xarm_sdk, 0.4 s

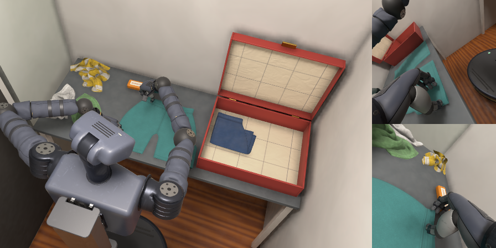R 675 80 40, 6 -4 -100, 43 90 -1, 37, tips 15 21 125, 21 73 125, 4 73 125, -12 73 122, -28 75 109. L 391 160 36, 0 0 -100, -8 100 0, 36, tips 15 -21 125, 21 -73 125, 4 -73 125, -12 -73 122, -27 -75 109. Base. Camera -348 -343 1484, 54 11 -83, 30 -95 7
right.set_servo_cartesian([674.7, 80.4, 39.9, -179.7, 4.2, 154.5])
right.set_gripper_position(323)
right.move_thumb(14.9, 21.3, 124.5)
right.move_index(20.9, 72.9, 125.5)
right.move_middle(4.1, 72.7, 125.2)
right.move_ring(-12.4, 73.0, 121.8)
right.move_little(-27.7, 74.8, 109.5)
left.set_servo_cartesian([391.3, 160.4, 36.5, 179.9, -0.1, -175.5])
left.set_gripper_position(322)
left.move_thumb(15.2, -21.4, 124.6)
left.move_index(20.9, -72.9, 125.4)
left.move_middle(3.9, -72.6, 125.4)
left.move_ring(-12.4, -73.2, 121.7)
left.move_little(-27.5, -75.5, 109.1)
base.move(0.0, 0.0, 0.0)

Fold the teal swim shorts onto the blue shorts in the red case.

right.set_servo_cartesian([670.9, 78.8, 30.7, -180.2, 4.2, 155.0])
right.set_gripper_position(326)
right.move_thumb(14.7, 21.0, 124.7)
right.move_index(20.9, 72.9, 125.4)
right.move_middle(4.1, 73.3, 125.1)
right.move_ring(-12.5, 73.5, 121.7)
right.move_little(-27.7, 74.7, 109.5)
left.set_servo_cartesian([391.5, 161.3, 25.4, 179.9, -0.1, -175.0])
left.set_gripper_position(325)
left.move_thumb(15.3, -21.0, 124.7)
left.move_index(20.9, -73.0, 125.4)
left.move_middle(3.7, -73.2, 125.1)
left.move_ring(-12.4, -73.7, 121.6)
left.move_little(-27.4, -75.3, 109.1)
